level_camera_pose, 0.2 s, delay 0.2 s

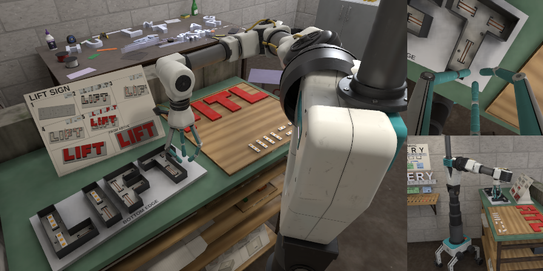R -84 617 690, -1 100 0, 78 0 63, 22, tips 0 -17 200, 15 9 200, -15 9 199. Base. Camera 1549, -2 60 80, 100 3 0
R479654423499600500578500563022t500500500i500500500m500500500 B500500500

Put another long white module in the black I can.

R505654434500600500579500561022
